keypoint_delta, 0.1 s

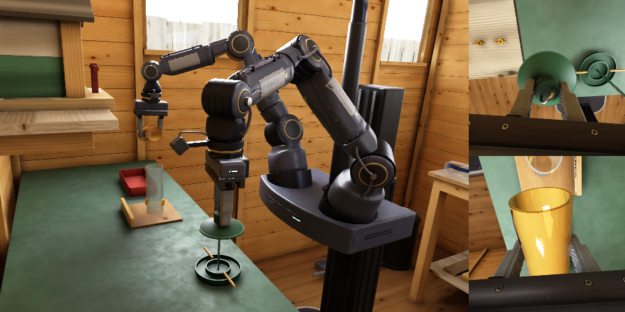R -290 293 1250, -5 100 -1, -91 -5 -42, 57. L -9 301 635, 1 100 0, -31 0 95, 32. Base. Camera 550, 1 28 96, 100 -5 0

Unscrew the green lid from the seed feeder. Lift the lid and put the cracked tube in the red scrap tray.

R478530527486496530496500532 L500500500510500469490500530 B500500500
